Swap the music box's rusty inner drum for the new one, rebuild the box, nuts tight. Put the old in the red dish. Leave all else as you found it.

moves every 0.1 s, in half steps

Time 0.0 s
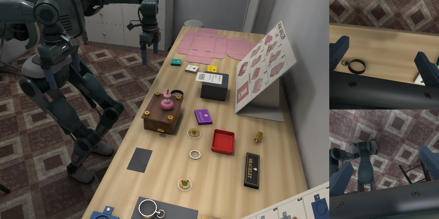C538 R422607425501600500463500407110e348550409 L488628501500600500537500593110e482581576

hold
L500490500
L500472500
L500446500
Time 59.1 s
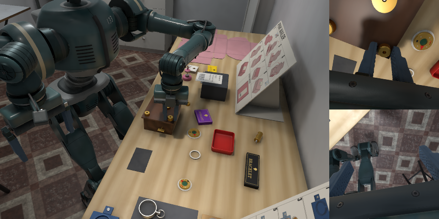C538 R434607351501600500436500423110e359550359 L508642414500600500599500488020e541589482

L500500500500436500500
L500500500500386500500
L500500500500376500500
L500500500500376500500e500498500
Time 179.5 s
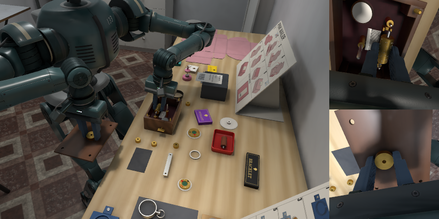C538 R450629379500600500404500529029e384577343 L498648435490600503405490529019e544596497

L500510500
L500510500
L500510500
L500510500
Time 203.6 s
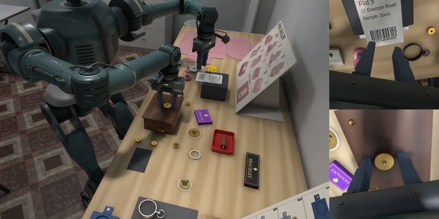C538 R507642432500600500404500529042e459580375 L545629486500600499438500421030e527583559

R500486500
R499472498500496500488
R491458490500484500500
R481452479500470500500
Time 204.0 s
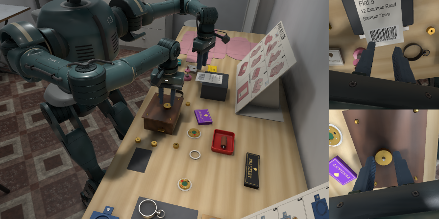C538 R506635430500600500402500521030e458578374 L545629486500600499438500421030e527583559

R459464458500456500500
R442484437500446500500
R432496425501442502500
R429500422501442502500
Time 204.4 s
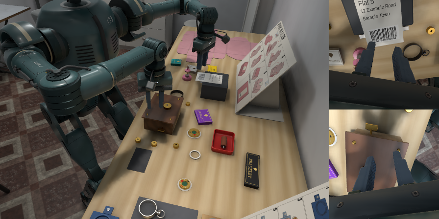C538 R494632417500600500401500483030e447576362 L545629486500600499438500421030e527583559

R429504424501440502500e417500437
R433512429500440500500
R451538444498440501500
R467564464499440503500
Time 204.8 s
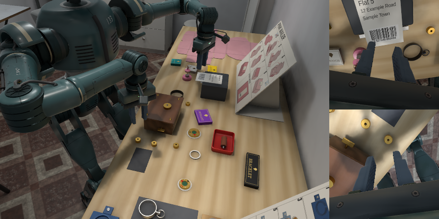C538 R482637404501600499418500443030e431578351 L544629486500600499438500421030e527583559

R484580484501440502500
R494580496500442500500
R500562500500450500500
R502540499500462500500
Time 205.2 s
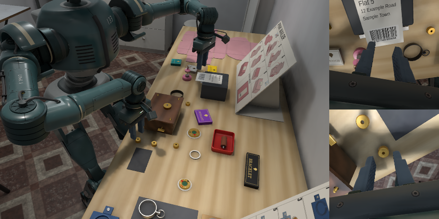C538 R481652403500600500445500416030e428586350 L545629486500600499438500421030e527583559

R500518500500478500500
R500506500
hold
hold
R500510500
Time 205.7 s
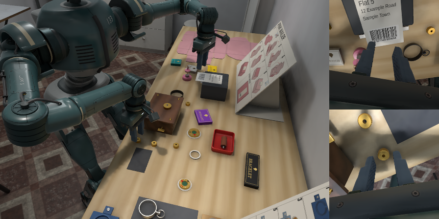C538 R481653403500600500451500413030e429587350 L545629486500600499438500421030e527583559

R500522500
R500528500
R500524500
hold
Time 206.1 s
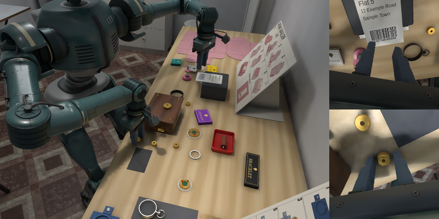C538 R481658403500600500451500413030e429590350 L545629486500600499438500421030e527583559

R500504500500500500470
hold
hold
hold
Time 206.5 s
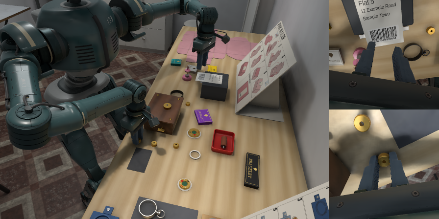C538 R481658403500600500451500413018e429590350 L545629486500600499438500421030e527583559

R500498500
R500490500
R502476499500498500500
R502450499500488500500
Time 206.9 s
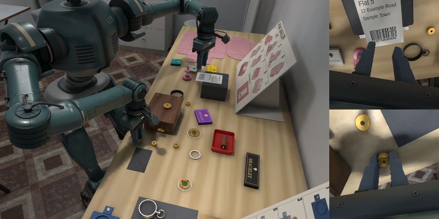C538 R481656403500600500451500413018e429589350 L545629486500600499438500421030e527583559

R501426502500476500500
R501408504500462500500
R504404511501452502500
R513422534501448502500e531450519
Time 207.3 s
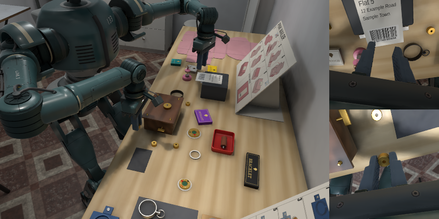C538 R481639404500600500474500403018e429580350 L545629486500600499438500421030e527583559

R522450560500450500500e555464535
R531478583500450500500
R535494596500448500500 L500500500
R537500602500448500500
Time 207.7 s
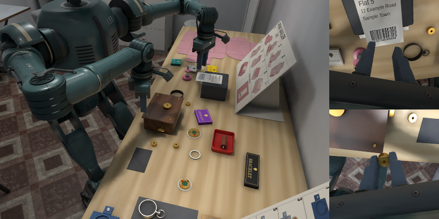C538 R487632419499600500511500401018e443575359 L545629486500600500438500421030e527584559

R539502603500450500500
R539502601502450499500
R536502600502450499500
R534502592502448499500
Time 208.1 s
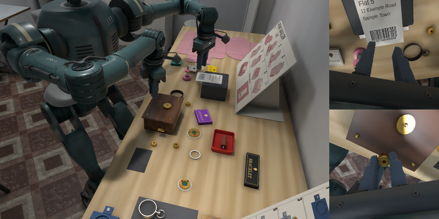C538 R495632441499600500546500411018e458576375 L545629486500600500438500421030e527584559

R530504581500450500500
R522512554500458500500
R510518526499468498500
R504514507501482497500
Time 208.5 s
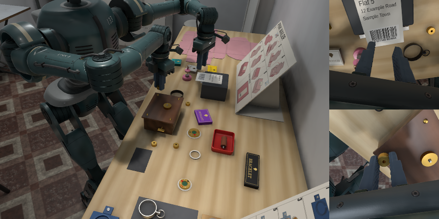C538 R500634453499600499571500430018e465578386 L545629486500600499438500421030e527584559

hold
hold
hold
R497502499
R497506497
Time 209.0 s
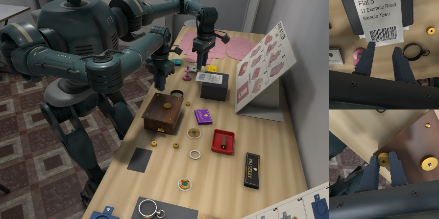C538 R500635453500600500573500432018e465578386 L545629486500600499438500421030e527584559

R494508496
R496508495
R496508495
R496510495
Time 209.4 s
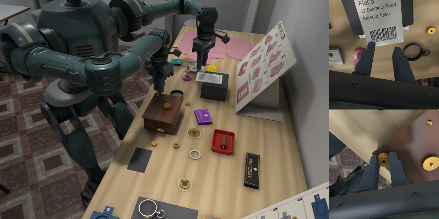C538 R499637452500600500573500432018e465579385 L545629486500600499438500421030e527584559

R494510496
R497510497
R500510500
R500510500
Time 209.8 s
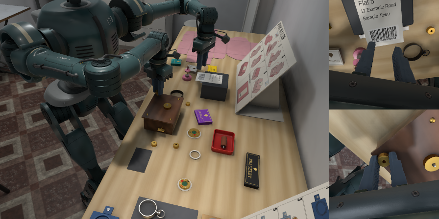C538 R498639451500600500573500432018e464580384 L545629486500600499438500421030e527584559

R500512500
R500512500
R500508500
hold
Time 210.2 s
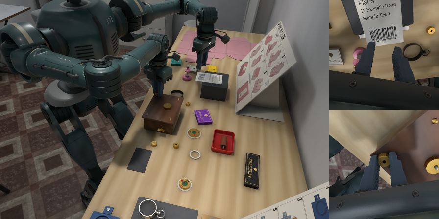C538 R498641451500600500573500431018e464581384 L544629486500600499438500421030e527583559

hold
R500504500500548500500
R500502500500596500500
R500502500500620500500
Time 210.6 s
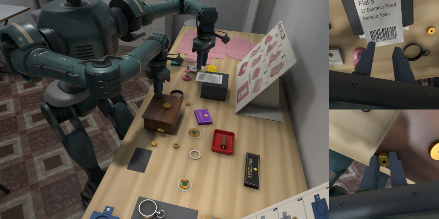C538 R498641451500600500547500412018e464581384 L544629486500600499438500421030e527584559

R500502500500622500500
R500502500500622500500
R500502500499622498500
R500502500497624499500
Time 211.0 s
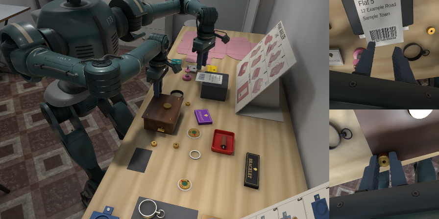C538 R498641451500600500454500411018e464580384 L544629486500600499438500421030e527584559

R500502500498624501500
R500502500500624500500
R500502500499622498500
R500502500499622498500
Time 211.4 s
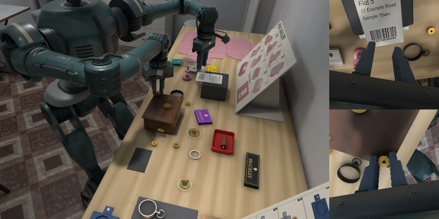C538 R498641451500600500402500479018e464580385 L545629486500600499438500421030e527584559

R500502500500622500500
R500502500500624500500
R500502500499624498500
R500502500497622499500
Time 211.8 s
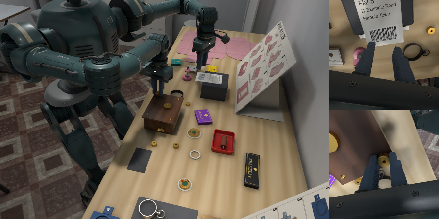C538 R498641451500600500421500562018e464579385 L545629486500600499438500421030e527584559

R500502500498622501500
R500502500500622500500
R500502500499622498500
R500502500499622498500
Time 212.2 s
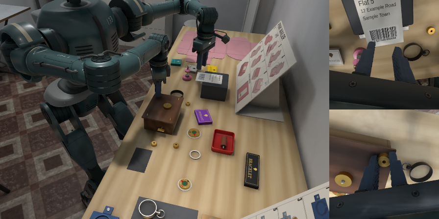C538 R498641451500600500497500600018e464578385 L544629486500600499438500421030e527584559

R500502500497622499500
R500502500498622501500
R500502500500624500500
R500502500499622498500
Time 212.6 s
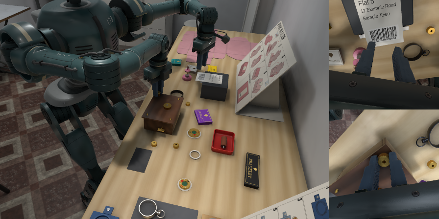C538 R498641451500600500567500574018e464576385 L544629486500600499438500421030e527584559

R500502500497622499500
R500502500498622501500
R500502500500614500500
R500502500500574500500
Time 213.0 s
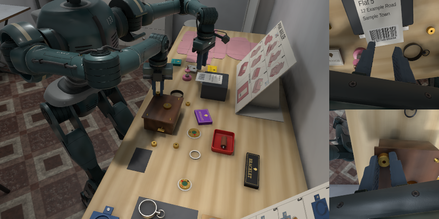C538 R498641451500600500600500491018e464575385 L544629486500600499438500421030e527584559

R500502500500530500500
hold
hold
R500502500500450500510
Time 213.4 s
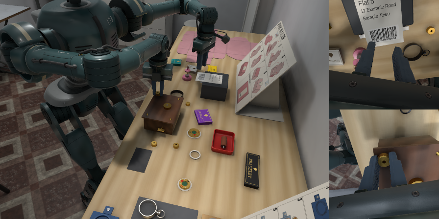C538 R498641451500600500599500485018e464574385 L545629486500600499438500421030e527584559

R500502500500400500509
R500500500501376502500
R500498500501376502500
R500498500500376500500
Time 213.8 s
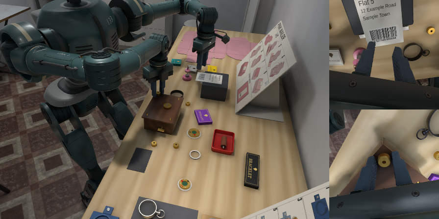C538 R498641451500600499574501567027e464576385 L545629486500600499438500421030e527584559

R500500500500376500500
R500500500501378502500
R500500500501378502500
R500500500502376499500
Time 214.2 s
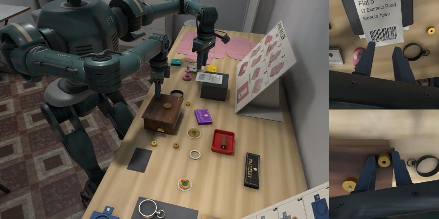C538 R498641451499600499506501600027e464577385 L545629486500600499438500421030e527584559

R500500500502376499500
R500500500501376502500
R501500502501376502500
R501500502501376502500
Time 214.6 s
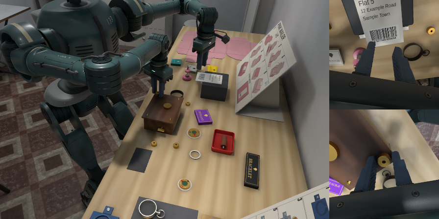C538 R498641452500600500419500559027e464579385 L545629486500600499438500421030e527584559

R500500500500376500500
R500500500500376500500
R500500500503376501500
R502500499501378502500
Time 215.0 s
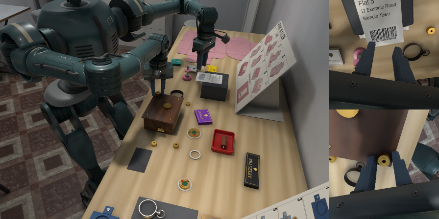C538 R498641452500600500403500475027e464580385 L545629486500600499438500421030e527584559

R501500497500378500500
R500500500500376500500
R498500501501376502500
R500502500501376502500
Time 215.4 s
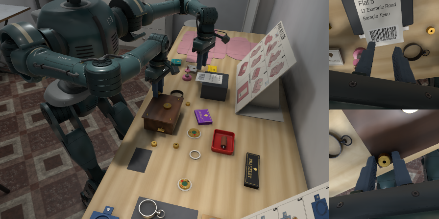C538 R498641452500600499458499409027e464580385 L545629486500600499438500421030e527584559

R500502500501376502500
R500500500500376500500
R500500500500376500500
R500500500501376502500
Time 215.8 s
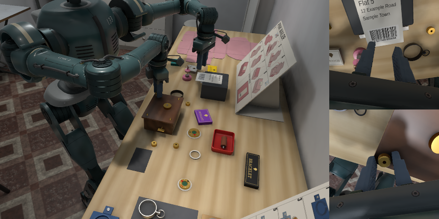C538 R498641451500600499544499410027e464581385 L545629486500600499438500421030e527584559

R500500500501394502482
R500500500500474500500
R500500500499564498500
R500500500499614498500
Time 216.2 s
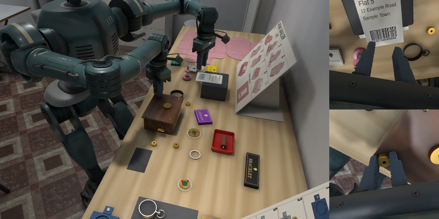C538 R498641451500600500554500416018e464581385 L545629486500600499438500421030e527584559

R500500500500624500500
R500500500500624500500
R500500500499624498500
R500500500499624498500
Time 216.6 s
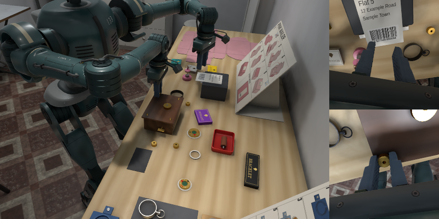C538 R498641451500600500458500409018e464580384 L545629486500600499438500421030e527584559

R500500500500624500500
R500500500500624500500
R500500500500624500500
R500500500497624499500
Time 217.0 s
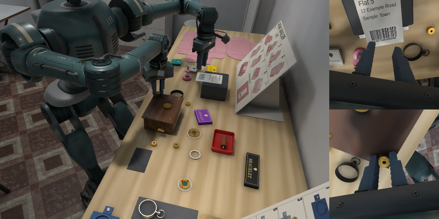C538 R498641451500600500403500475018e464580384 L545629486500600499438500421030e527584559

R501500502497624499500
R501500502500622500500
R501500502502622499500
R500500500499624498500
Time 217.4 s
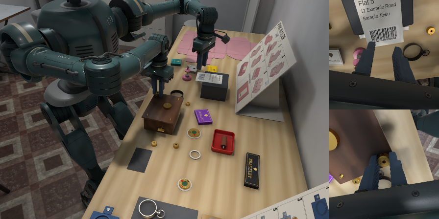C538 R498641452500600500419500559018e464579385 L545629486500600499438500421030e527584559

R500500500497624499500
R500500500499624498500
R500500500499624498500
R500500500499624498500
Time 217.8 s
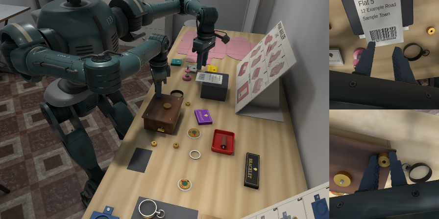C538 R498641451500600500495500600018e464578385 L545629486500600499438500421030e527584559

R500500500498624501500
R500500500498624501500
R500500500497624499500
R500500500497624499500
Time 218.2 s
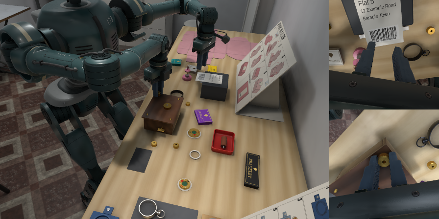C538 R498641451500600500574500567018e464576385 L545629486500600499438500421030e527584559

R500500500499622498500
R500500500499624498500
R500500500500616500500
R501500502500574500500
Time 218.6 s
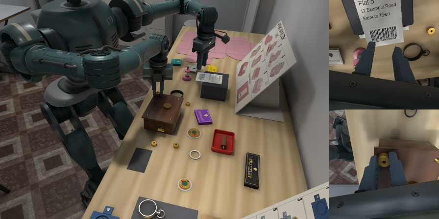C538 R498641451500600500600500491018e464575385 L545629486500600499438500421030e527584559

R501500502500530500500
hold
hold
R501500502500450500510
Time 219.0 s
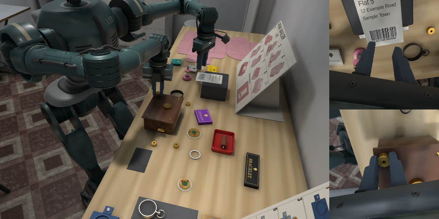C538 R498641451500600500599500487018e464574385 L544629486500600500438500421030e527584559

R501500502500400500509
R500500500501376502500
R499500498501376502500
R499500498501376502500
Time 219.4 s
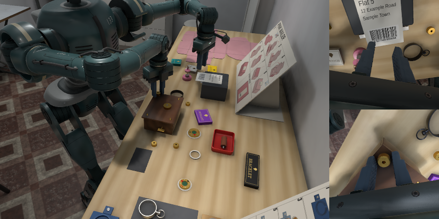C538 R498641451500600500574501567027e464576385 L545629486500600499438500421030e527584559

R500500500500376500500
R500500500500378500500
R500500500500376500500
R500500500501376502500
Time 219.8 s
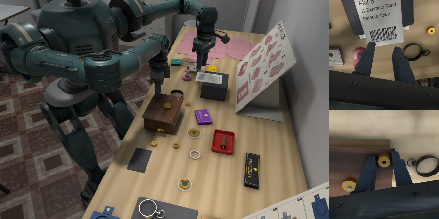C538 R498641451500600499494501600027e464577385 L545629486500600499438500421030e527584559

R500500500501376502500
R500500500503378501500
R500500500503376501500
R500500500500376500500
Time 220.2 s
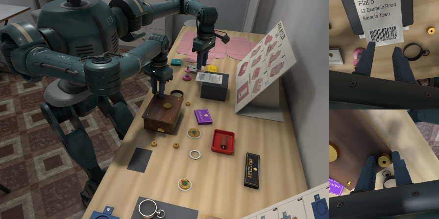C538 R498641451500600500419500559027e464579385 L545629486500600499438500421030e527584559

R500500500500376500500
R500500500500376500500
R500500500501376502500
R500500500501378502500
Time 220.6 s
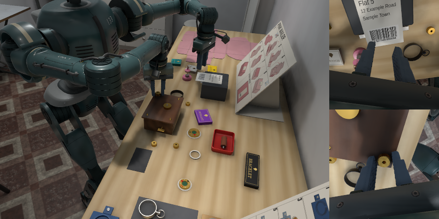C538 R498641451500600499401500485027e464579385 L545629486500600499438500421030e527584559

R501500502501378502500
R500500500500376500500
R500500500500376500500
R500500500501376502500
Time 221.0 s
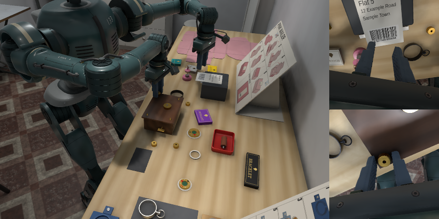C538 R498641452500600499458499409027e464580385 L545629486500600499438500421030e527584559

R500500500501376502500
R500500500501376502500
R500500500501376502500
R500500500501376502500
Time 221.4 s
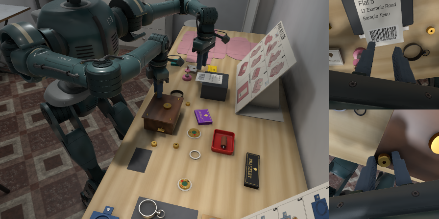C538 R498641452499600499544500410027e464581385 L545629486500600499438500421030e527584559

R500500500500392500482
R500500500500476500500
R500500500500566500500
R500500500499614498500
